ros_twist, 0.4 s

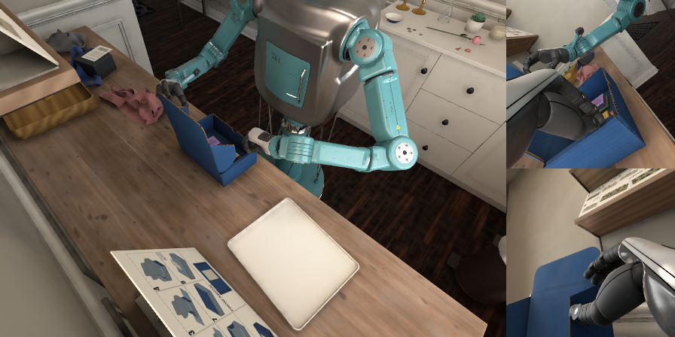R 525 -97 1006, 23 96 -15, 68 -5 73, 43, tips 15 18 125, 21 76 126, 5 76 125. L 410 115 889, 5 -37 -93, -11 92 -38, 0, tips 13 -48 122, 21 -50 125, 4 -49 124. Base. Camera 836 537 1575, -43 -42 -80, -72 69 3

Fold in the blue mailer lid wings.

right_twist: {linear: {x: 0.001, y: -0.016, z: 0.003}, angular: {x: -0.39, y: 0.02, z: 0.41}}
right_gripper: {position: 0.045}
right_thumb: {thumb_x: 0.000, thumb_y: 0.000, thumb_z: 0.000}
right_index: {index_x: 0.000, index_y: 0.000, index_z: 0.000}
right_middle: {middle_x: -0.002, middle_y: 0.000, middle_z: 0.000}
left_twist: {linear: {x: 0.000, y: 0.000, z: 0.000}, angular: {x: 0.00, y: 0.00, z: 0.00}}
left_gripper: {position: 0.000}
left_thumb: {thumb_x: 0.000, thumb_y: 0.000, thumb_z: 0.000}
left_index: {index_x: 0.000, index_y: 0.000, index_z: 0.000}
left_middle: {middle_x: 0.000, middle_y: 0.000, middle_z: 0.000}
cmd_vel: {linear: {x: 0.000, y: 0.000}, angular: {z: 0.000}}
